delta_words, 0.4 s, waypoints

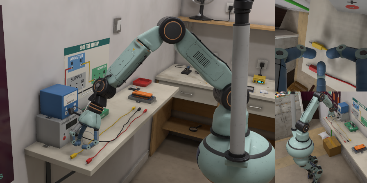R -189 606 1044, -34 87 -36, 61 49 62, 22, tips 0 -19 133, 17 10 133, -17 10 133. Base. Camera 644, 2 33 95, 100 -7 0

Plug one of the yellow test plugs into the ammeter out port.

R left 12 down 26 near 11 ccw 1 open 1t500500500i501500499m499500500 B500500500
